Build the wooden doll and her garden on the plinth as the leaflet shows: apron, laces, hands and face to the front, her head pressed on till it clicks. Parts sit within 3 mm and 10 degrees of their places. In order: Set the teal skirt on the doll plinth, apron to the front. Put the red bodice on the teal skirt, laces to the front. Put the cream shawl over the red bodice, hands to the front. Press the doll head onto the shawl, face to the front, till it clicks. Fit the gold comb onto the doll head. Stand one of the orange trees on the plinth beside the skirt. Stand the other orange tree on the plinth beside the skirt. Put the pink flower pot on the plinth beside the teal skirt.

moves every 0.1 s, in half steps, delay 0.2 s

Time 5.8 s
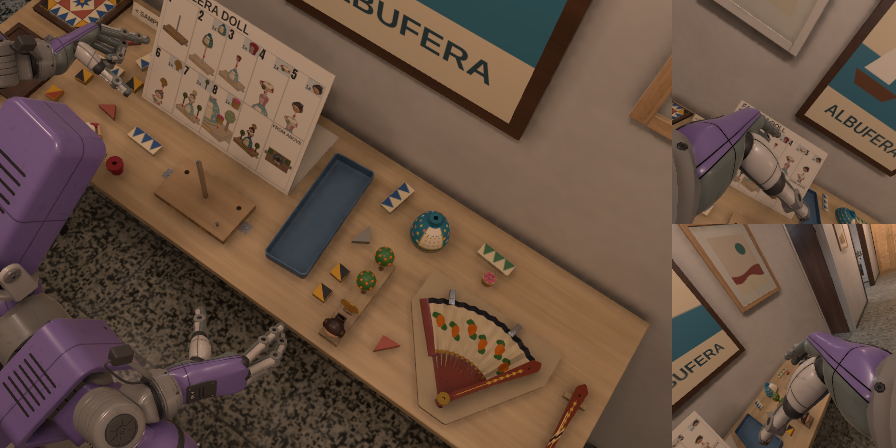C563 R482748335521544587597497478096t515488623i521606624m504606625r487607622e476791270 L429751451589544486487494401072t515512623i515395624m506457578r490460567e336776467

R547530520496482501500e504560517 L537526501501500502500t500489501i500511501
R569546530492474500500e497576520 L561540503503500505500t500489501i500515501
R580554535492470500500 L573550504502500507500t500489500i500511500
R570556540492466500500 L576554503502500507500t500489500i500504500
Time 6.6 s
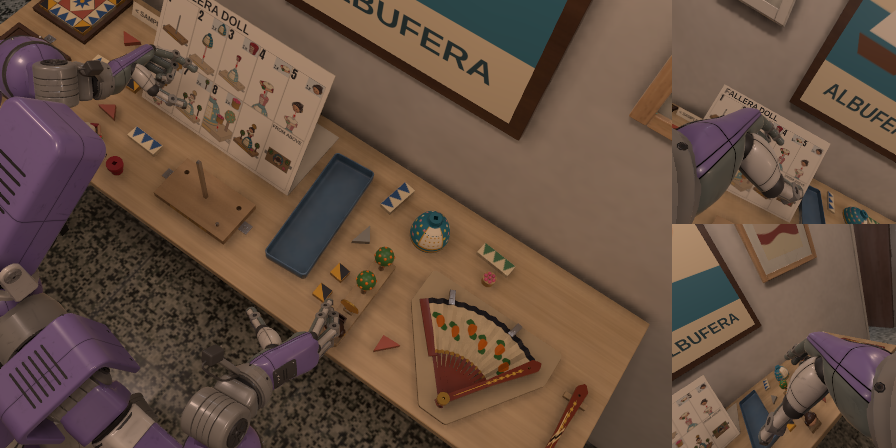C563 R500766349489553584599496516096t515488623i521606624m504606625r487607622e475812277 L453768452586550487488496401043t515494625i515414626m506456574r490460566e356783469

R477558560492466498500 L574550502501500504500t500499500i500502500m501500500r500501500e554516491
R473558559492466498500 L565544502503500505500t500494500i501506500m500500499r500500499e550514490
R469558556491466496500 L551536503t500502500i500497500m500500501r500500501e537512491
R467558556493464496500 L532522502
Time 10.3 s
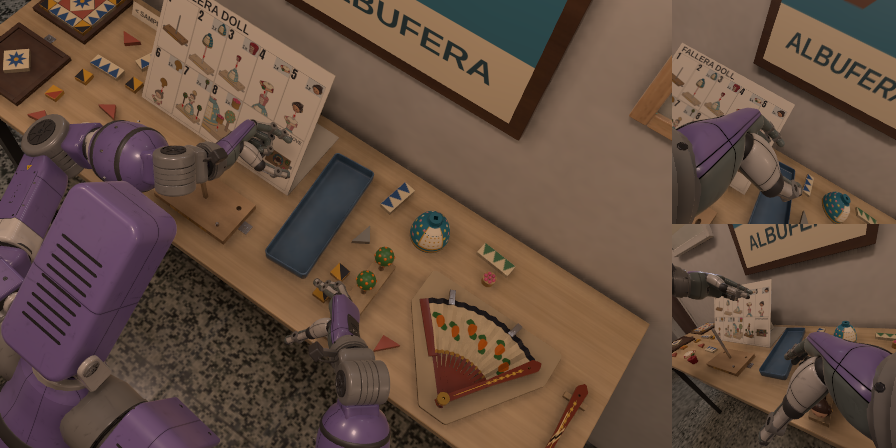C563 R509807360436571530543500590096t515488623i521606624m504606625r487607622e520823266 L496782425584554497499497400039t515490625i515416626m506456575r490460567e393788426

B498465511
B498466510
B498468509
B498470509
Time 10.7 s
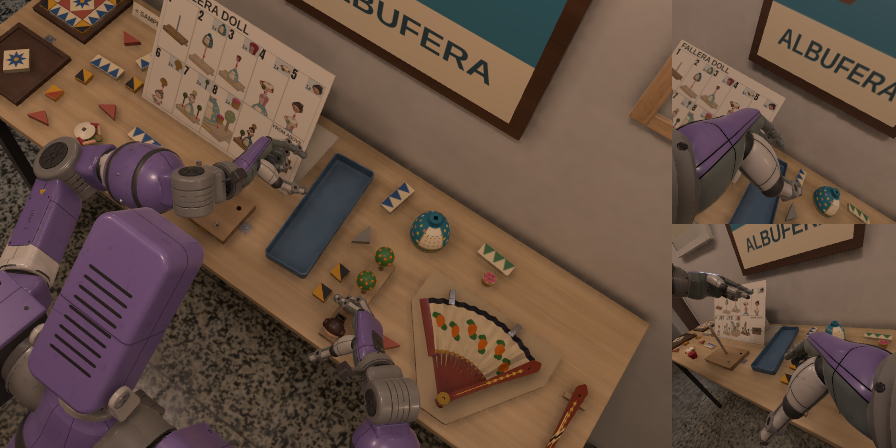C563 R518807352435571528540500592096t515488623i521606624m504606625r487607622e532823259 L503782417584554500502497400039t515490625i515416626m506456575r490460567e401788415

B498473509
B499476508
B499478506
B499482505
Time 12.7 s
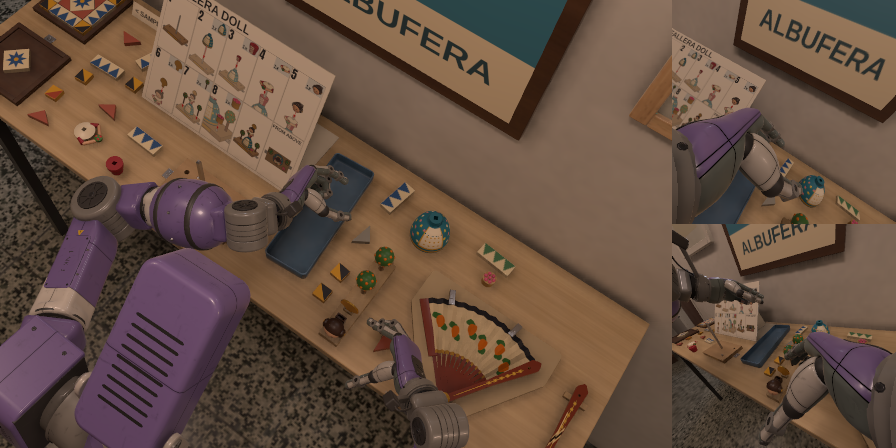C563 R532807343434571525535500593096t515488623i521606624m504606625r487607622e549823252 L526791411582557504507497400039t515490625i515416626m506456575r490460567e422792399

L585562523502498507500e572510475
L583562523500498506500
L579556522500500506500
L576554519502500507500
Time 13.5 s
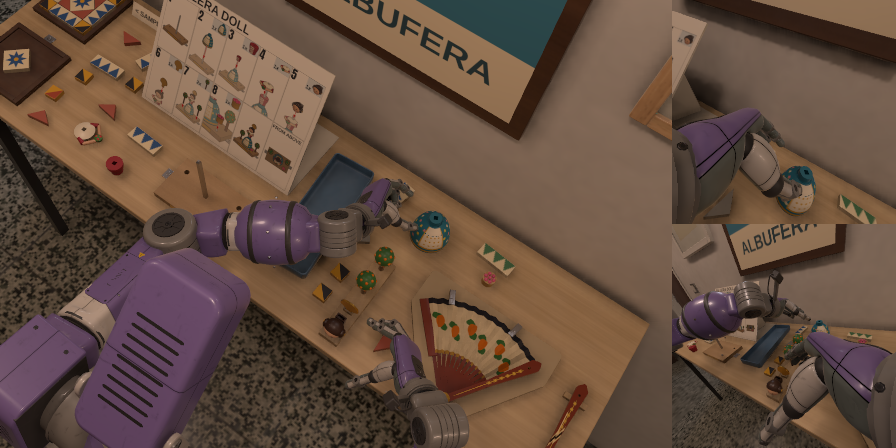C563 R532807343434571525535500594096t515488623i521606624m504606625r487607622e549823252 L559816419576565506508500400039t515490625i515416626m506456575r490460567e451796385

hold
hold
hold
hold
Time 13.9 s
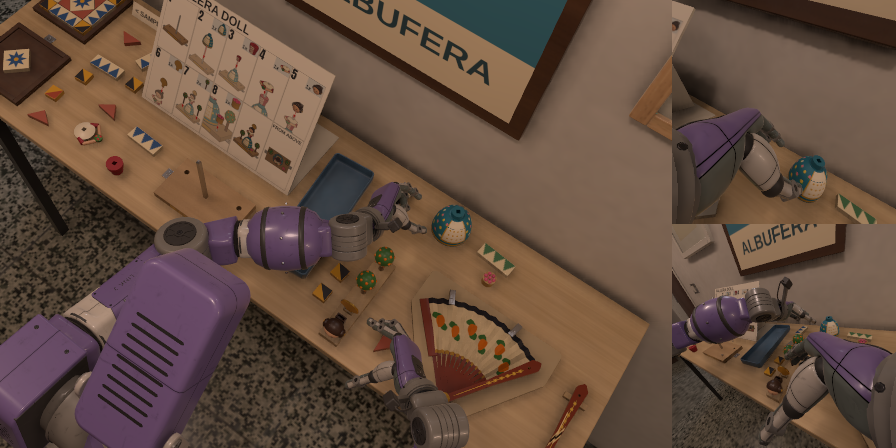C563 R532807343434571525535500594096t515488623i521606624m504606625r487607622e549823252 L561818419576564506508500400039t515490625i515416626m506456575r490460567e452797384

L480470499500492500500e489484512
L459440500500484500500e478472521
L452432500500482500500e476470521
L459442500498484500500
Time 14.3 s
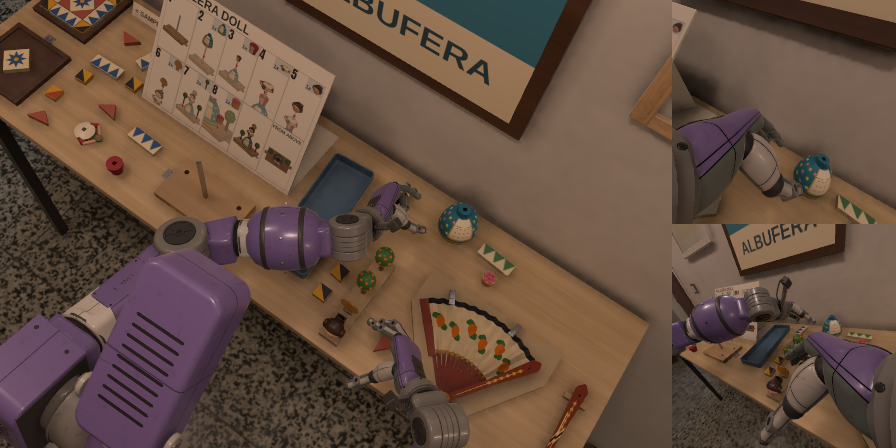C563 R532807343434571525535500594096t515488623i521606624m504606625r487607622e549823251 L559814419576564509512500401039t515490625i515416626m506456575r490460567e450794387

L477464500500490500500
hold
hold
hold
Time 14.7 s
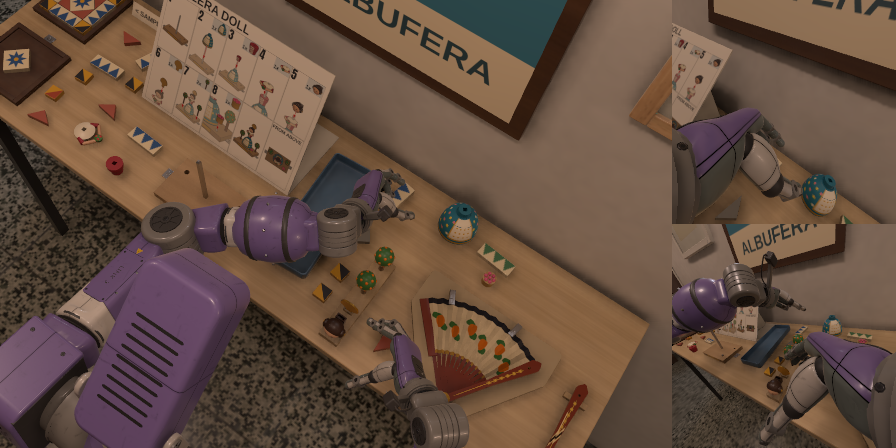C563 R532807343434571525535500594096t515488623i521606624m504606625r487607622e549823251 L552804420575564516521500402039t515490625i515416626m506456575r490460567e447791389

B501498500
B505493500
B511485501
L504502501 B516477501
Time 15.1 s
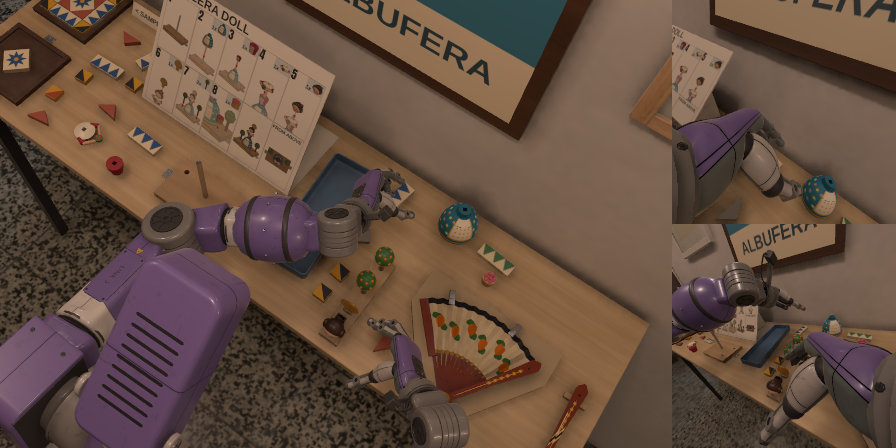C563 R533807343434571525535500594096t515488623i521606624m504606625r487607622e550823251 L552803420575564516521500402039t515490625i515416626m506456575r490460567e449791389

B520472501
B522469501
B523469501
B522470501
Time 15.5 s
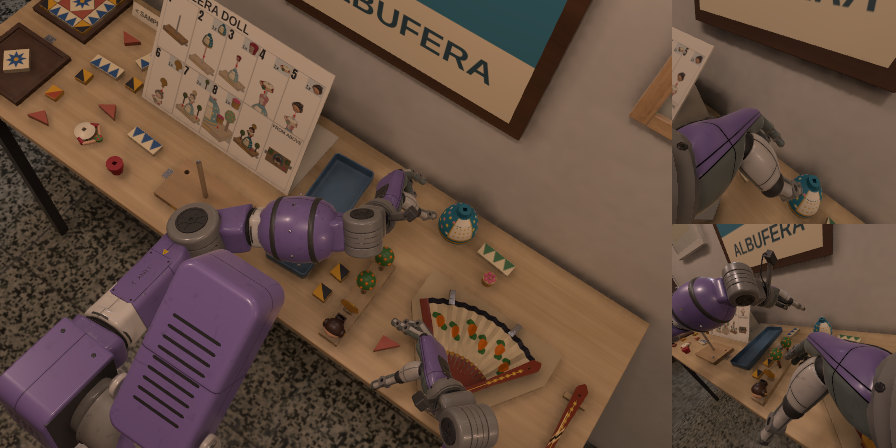C563 R547807343434571525535500594096t515488623i521606624m504606625r487607622e564823252 L566804420575564517521500402039t515490625i515416626m506456575r490460567e462791389

B518475501
B513481500
B508488500
hold
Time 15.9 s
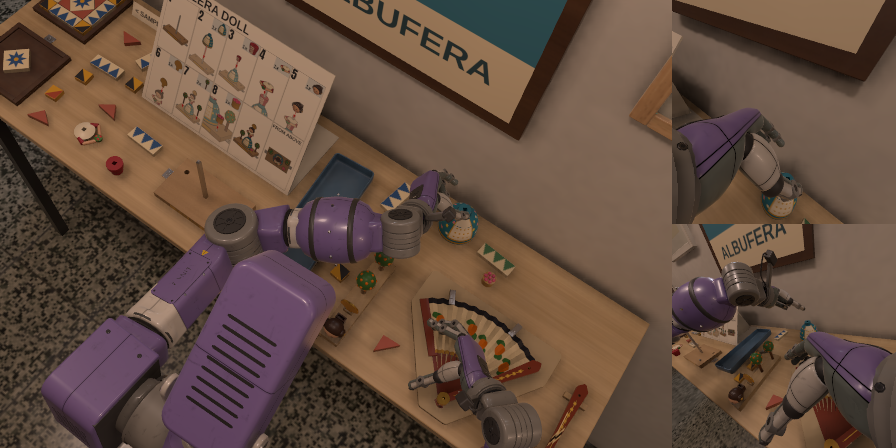C563 R561808344434571525535500594096t515488623i521606624m504606625r487607622e578823252 L580804420575564517522500402039t515490625i515416626m506456575r490460567e476791389

hold
hold
hold
hold
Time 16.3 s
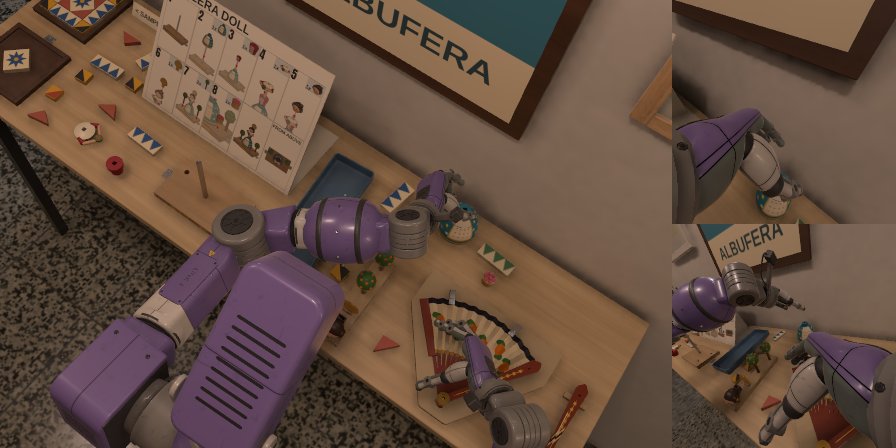C563 R561807344434571525535500594096t515488623i521606624m504606625r487607622e579823252 L581803420575564517522500402039t515490625i515416626m506456575r490460567e477791389

hold
hold
L481518501500494500500
L467540502500488500500
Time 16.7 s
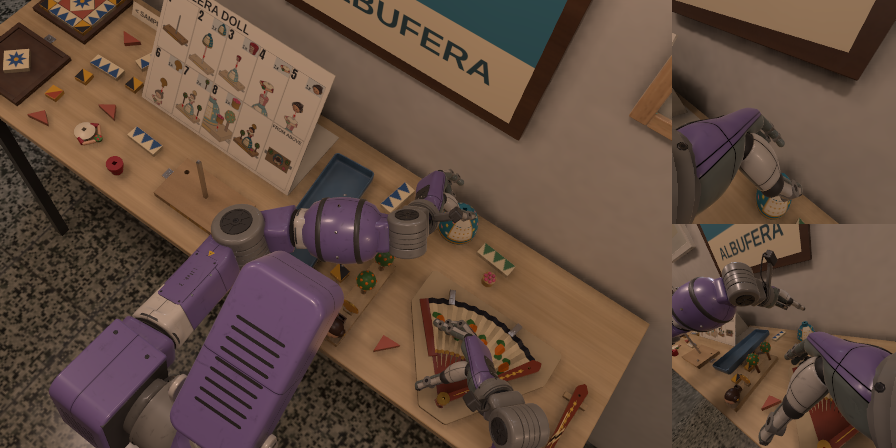C563 R562807344434571525535500594096t515488623i521606624m504606625r487607622e579823252 L581803420575564517522500402039t515490625i515416626m506456575r490460567e477791389

L466552504500486500500
L476556506500484500500
L498552510
L516540510e515510489
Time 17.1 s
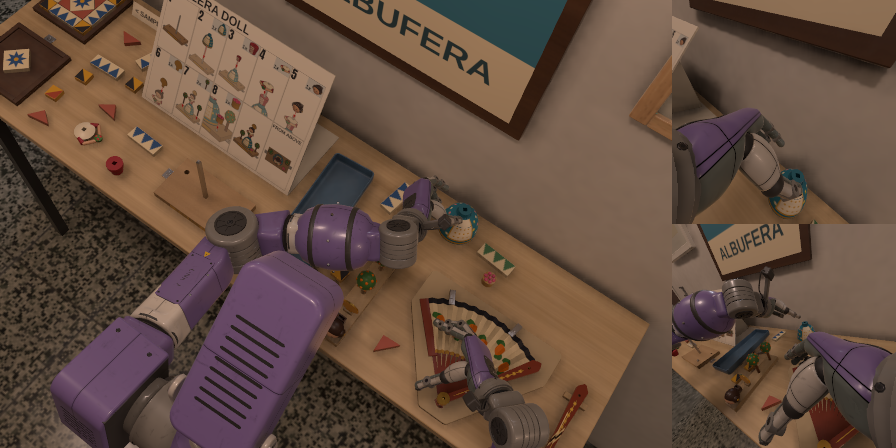C563 R562807344434571525535500594096t515488623i521606624m504606625r487607622e579823252 L574813422573564524532500405039t515490625i515416626m506456575r490460567e474797390

L515520506
hold
L500500500
hold
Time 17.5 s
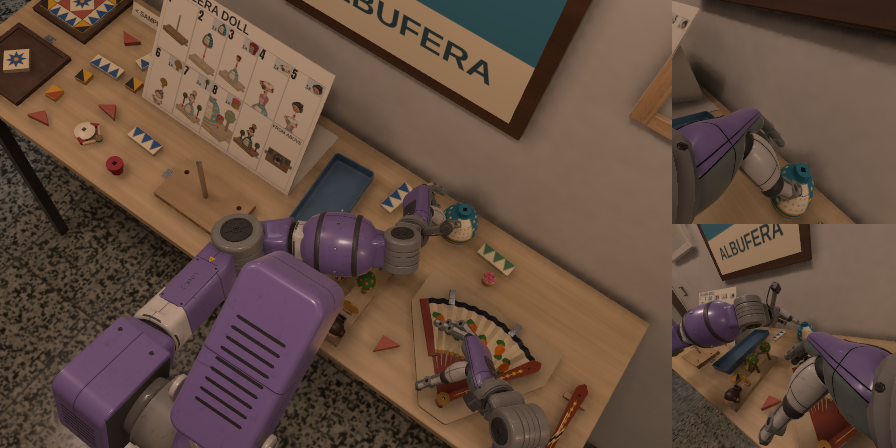C563 R562807344434571525535500594096t515488623i521606624m504606625r487607622e579823252 L577819423572564525533500405039t515490625i515416626m506456575r490460567e476799388

L502502500t500498500i500502500
L507506504t500496500i500504500
L515512506
L522516510t500496500i500504500
L526520511500502500500i500505500
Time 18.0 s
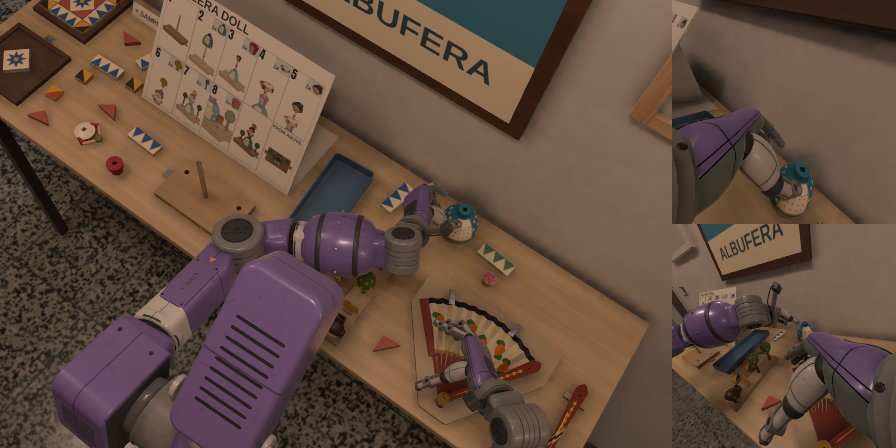C563 R562807343434571525535500594096t515488623i521606624m504606625r487607622e579823252 L578820424572564525533500405035t515488625i515419626m506456575r490460567e477799387

L525520508t500497500i500505500
L523520508t500497500i500506500
L517514506t500496500i500506500
L512510503t500495500i500506500
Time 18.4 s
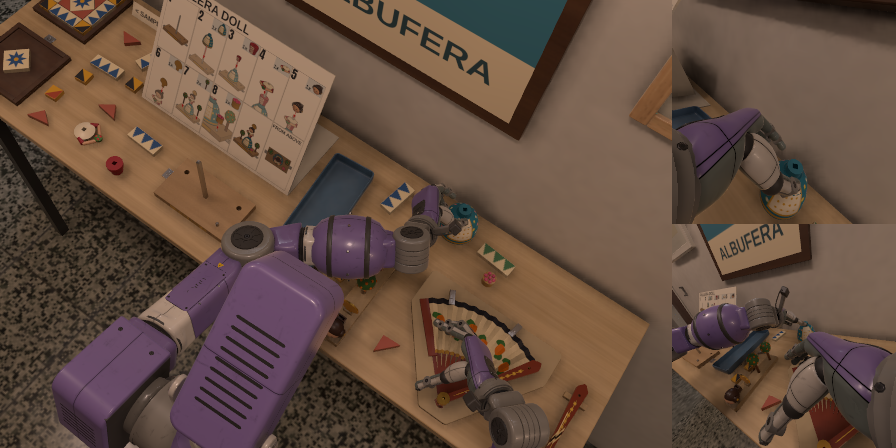C563 R562807344434571525535500594096t515488623i521606624m504606625r487607622e579823252 L583824426573564524532500405029t515484625i515424626m506456575r490460567e482800383

L508506502t500495500i500506500
L506506501t500495500i500506500
Lt500495500i500506500
Lt500494500i500507500
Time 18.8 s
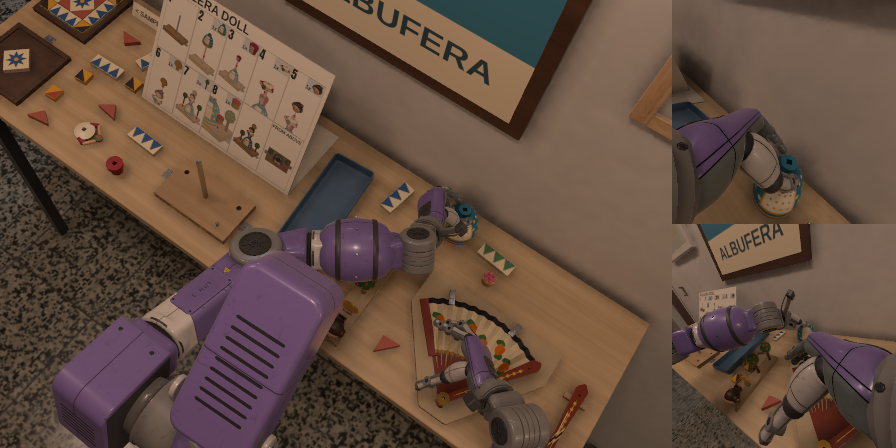C563 R562807344434571525535500594096t515488623i521606624m504606625r487607622e579823252 L586826426573564524532500405020t515479625i515432626m506456575r490460567e484800382

L500498502t499494500i500507500
Lt500497499i500503499
Lt501490497i502510496m500500498r500500498
Lt502482495i503517494m500500497r500500497
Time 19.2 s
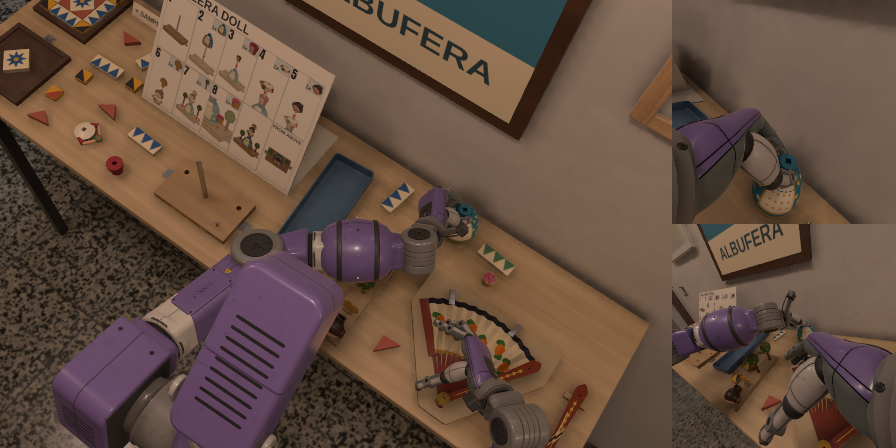C563 R562807343434571525535500594096t515488623i521606624m504606625r487607622e579823252 L586826426573564525532500405013t515475625i515437627m506456575r490460567e484800382

Lt501487497i502512496m500500497r500500497
Lt501490497i501509497m500500497r500500497
Lm500500497r500500497
Lt501490498m500500497r500500497
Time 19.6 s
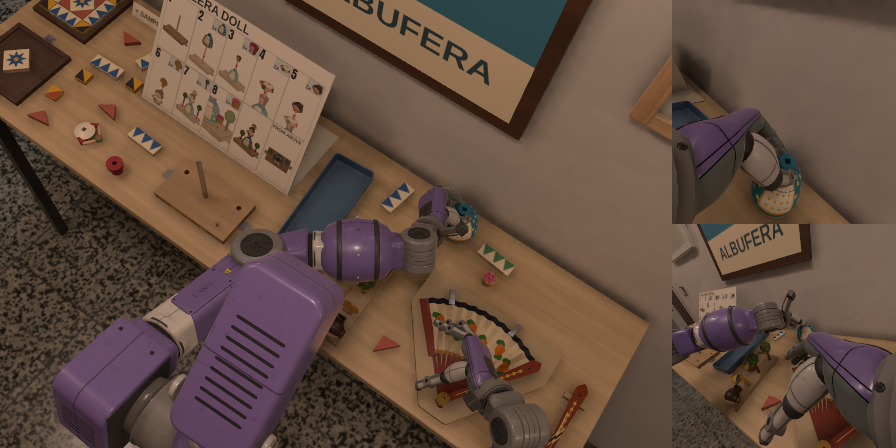C563 R562807344434571525535500594096t515488623i521606624m504606625r487607622e579823252 L586826427573564525532500405012t515474624i516438625m506456572r490460563e484800382

L500488500m500500497r500500497
L500468500
L496454501m500500497r500499497
L485452500500502500500e485474519
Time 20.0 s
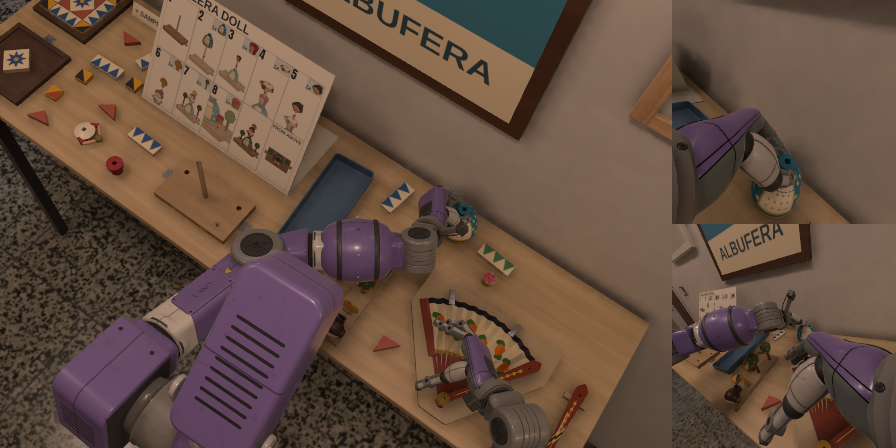C563 R562807344434571525535500594096t515488623i521606624m504606625r487607622e579823252 L586824427573564525532500405012t515474624i515438625m507456568r490460560e484799382

L464454503498506500500t502487497i502512497m500500497
L432456508498512500500t502485496i502514496m500500497r500499499
L409460510500516500500t502483495i503516494m500499498
L398462511500516500500t502481494i503518493r500499499e385496554
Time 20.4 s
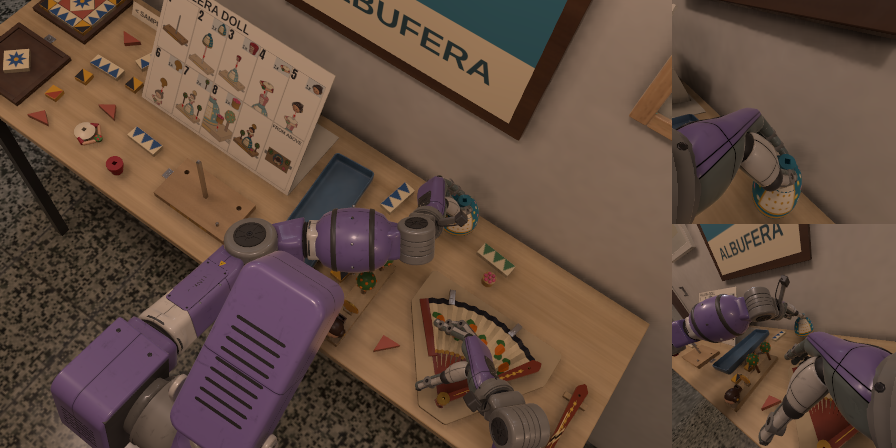C563 R562807343434571525535500594096t515488623i521606624m504606625r487607622e579823252 L580814427574564522529500404012t515474624i516438626m507456565r490459557e475795389

L398464511500518500500t502479494i503520492r500499499e386492543
L396462511500518502500i503521492e380488534
L394462512498518501500e381486524
L396460511498518500500e386486512
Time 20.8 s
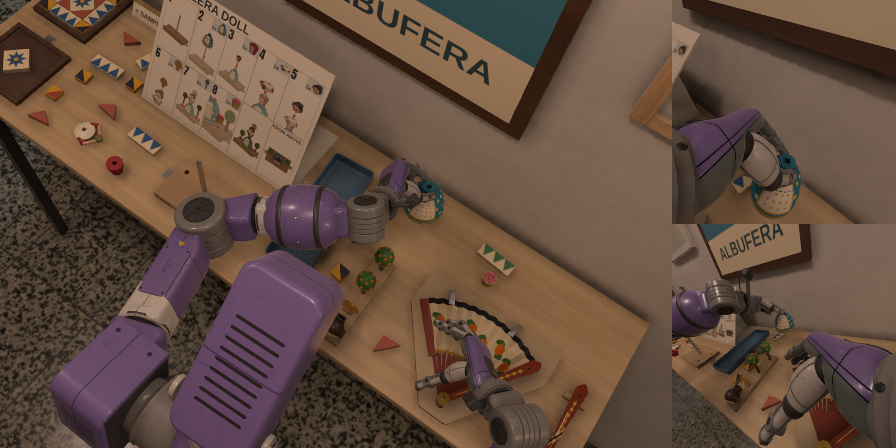C563 R562807344434571525535500594096t515488623i521606624m504606625r487607622e579823252 L559806429576564514517501401011t515473624i515439625m507455563r490457556e451794399

L406466511500516500500e396486505
L426472508500514500500
L449480506500510500500
L477490502
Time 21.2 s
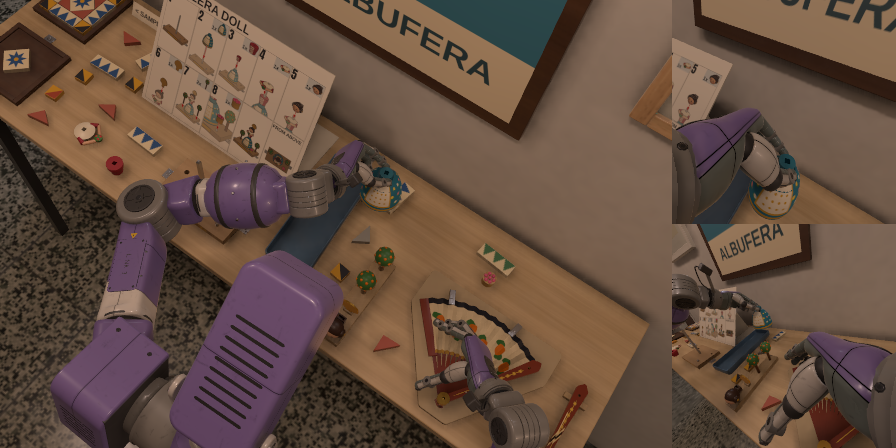C563 R562807344434571525535500594096t515488623i521606624m504606625r487607622e579823252 L538799432577564505506500400011t515473624i516439625m507455563r490457556e429791401

hold
hold
hold
B499502500
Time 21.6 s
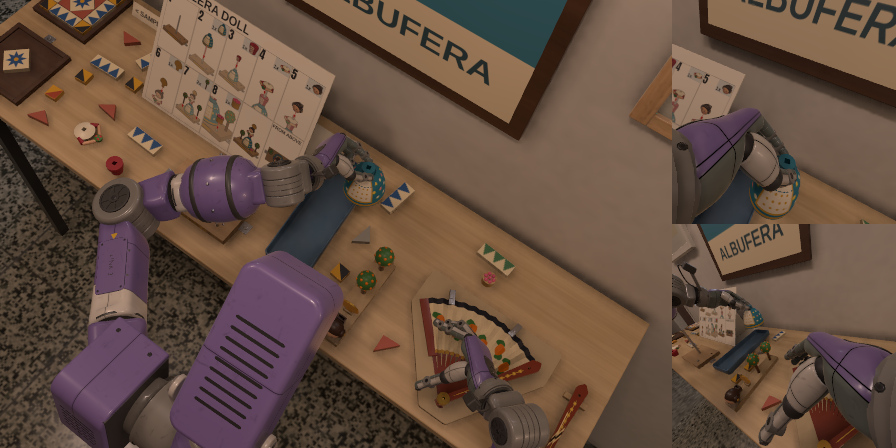C563 R562807344434571525535500594096t515488623i521606624m504606625r487607622e579823252 L534797432577564502503500400011t515473624i516439625m507455563r490457556e426791400

B495508500
B489515500
Lt503479493 B484523501
B481528501
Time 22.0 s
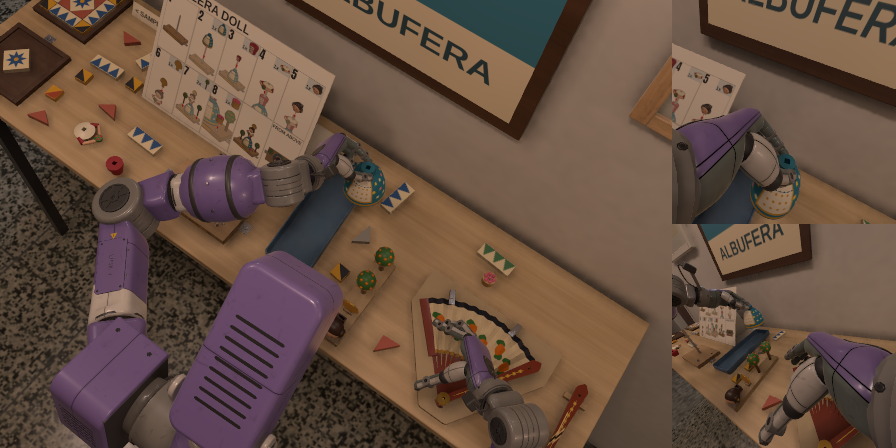C563 R560808344434571525535500594096t515488623i521606624m504606625r487607622e575823252 L532797432577564502503500400011t515473624i516439625m507455563r490457556e422791400

B479531500
B478532500
B480529501
B482525501
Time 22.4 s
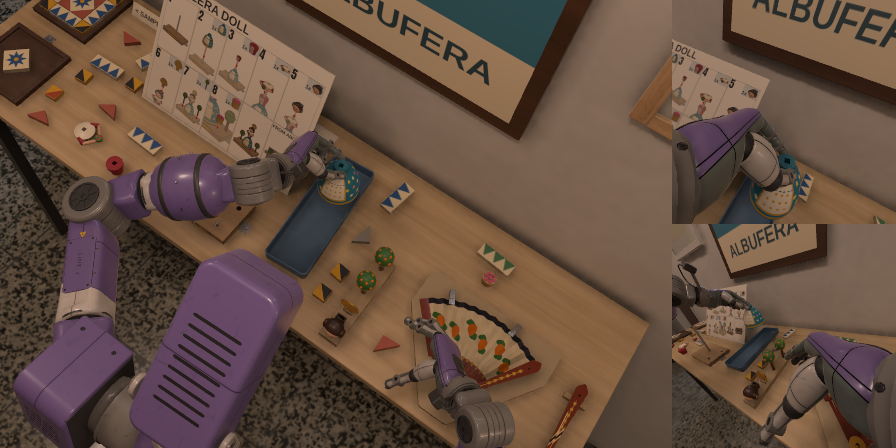C563 R544807344434571525535500594096t515488623i521606624m504606625r487607622e560823253 L516797433577564502503500400011t515473624i516438625m507455563r490457556e406791401

B486519500
B492513500
hold
hold
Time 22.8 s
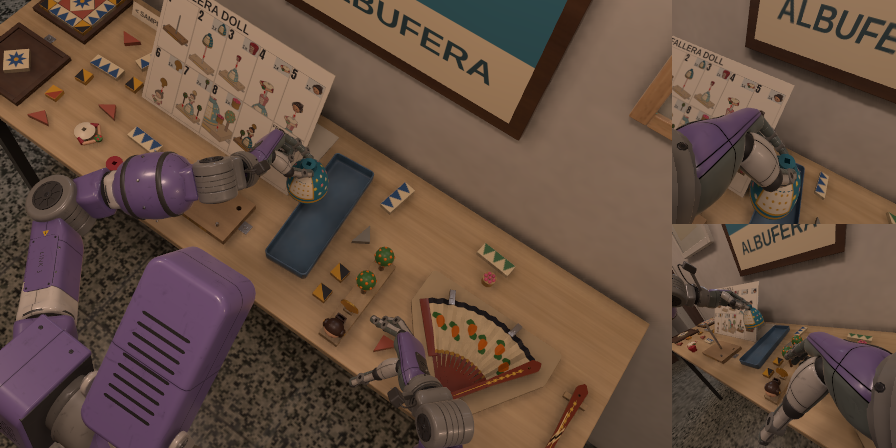C563 R531807344434571524535500594096t515488623i521606624m504606625r487607622e549823253 L503797432577564502503500400011t515473624i516438625m507455563r490457556e395791401

hold
hold
hold
hold
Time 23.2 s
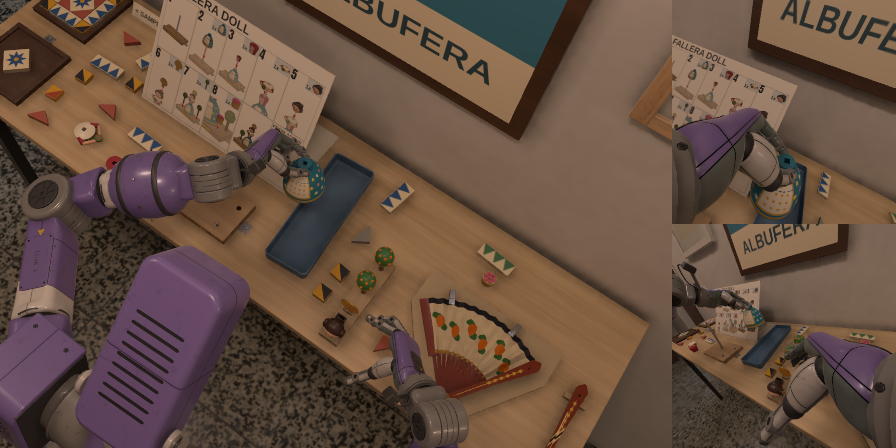C563 R532807344434571524535500594096t515488623i521606624m504606625r487607622e549823253 L503797433577564502503500400011t515473624i516438625m507455563r490457556e395791401

hold
hold
hold
L468488504500506500500
L434476508500512500500
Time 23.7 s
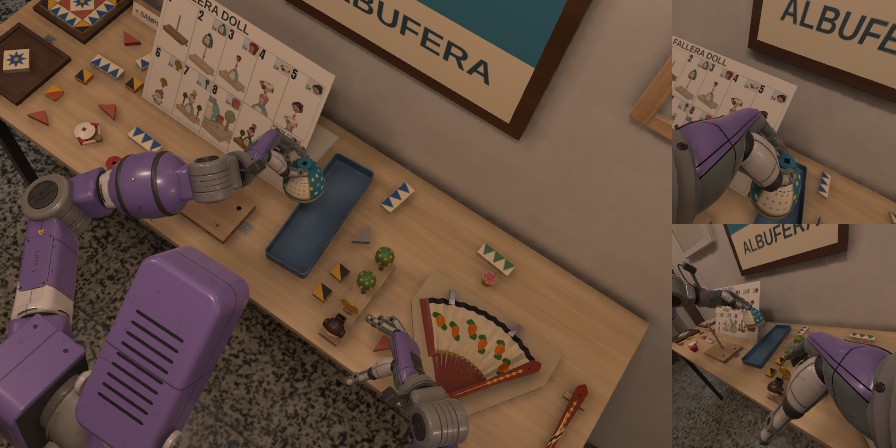C563 R531807344434571524535500594096t515488623i521606624m504606625r487607622e549823253 L503797433577564502503500400011t515473624i516438625m507455563r490457556e395791401

L407464510500514500500
L399462510500516500500
L396460511500518500500
L396460511500518500500
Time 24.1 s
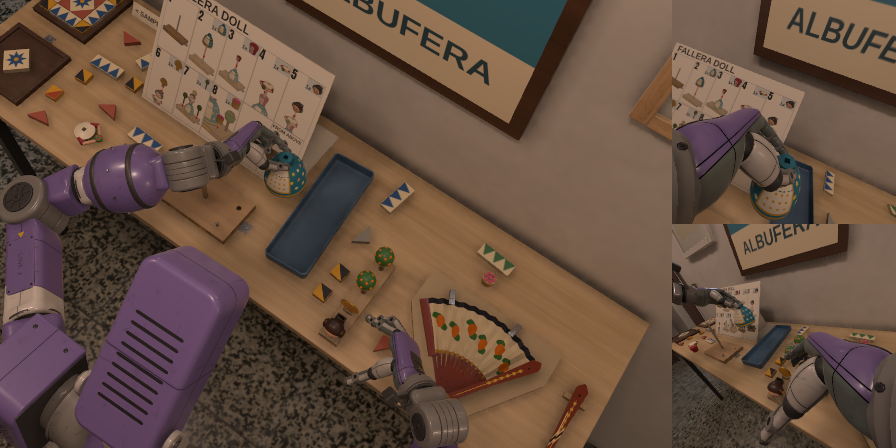C563 R531807344434571524535500594096t515488623i521606624m504606625r487607622e549823253 L488792434577564497495500400011t515473624i516438625m507455563r490457556e378788397

L398460511498518500500
L398462511498518500500
L408470512500518500500
L419478511500516500500
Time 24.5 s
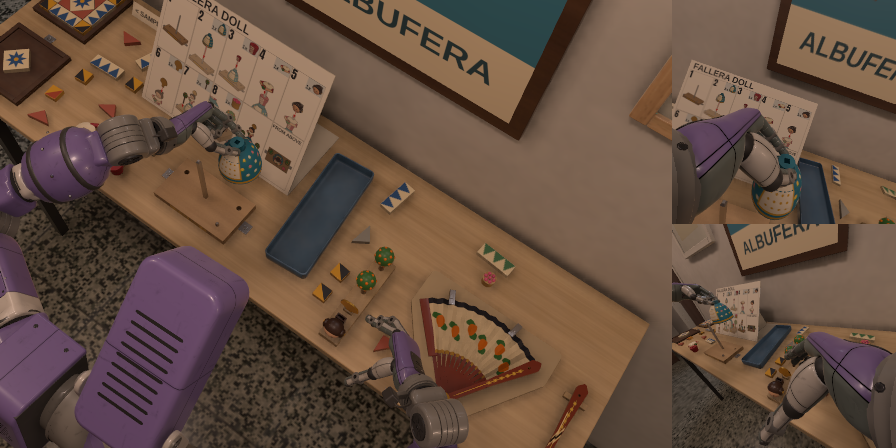C563 R531807344434571524535500594096t515488623i521606624m504606625r487607622e549823253 L466783436576564486482500402011t515473624i516438625m507455563r490457556e361784388

L447502505
L473522501500504502500
L492520500
hold
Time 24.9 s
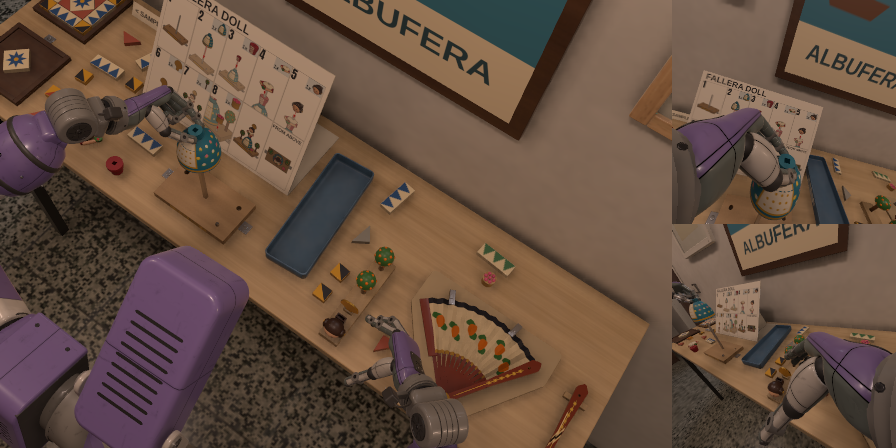C563 R531807344434571524535500594096t515488623i521606624m504606625r487607622e549823253 L452782438574564480473500404011t515473624i516438625m507455563r490457556e354783383

hold
L502502499502494499500
L505502497505488497500
L503502495
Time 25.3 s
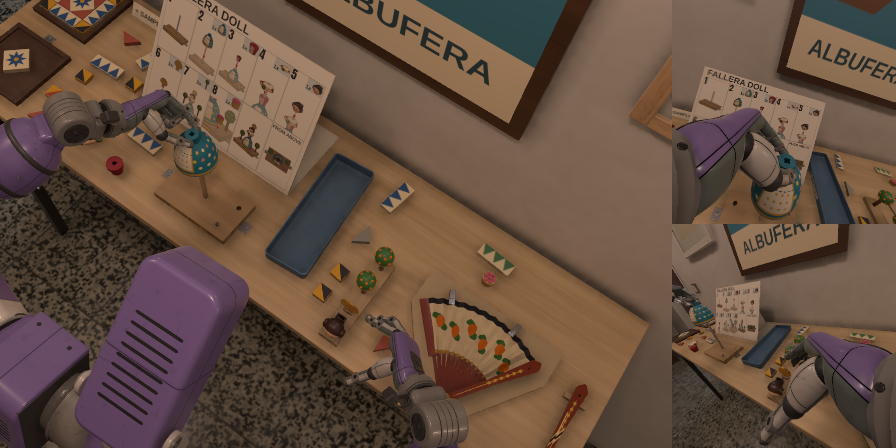C563 R531807344434571524535500594096t515488623i521606624m504606625r487607622e549823253 L451783438574564480474500404011t515473624i516438625m507455563r490457556e353783382

L500504498
L500506500
L500506500
L500508500
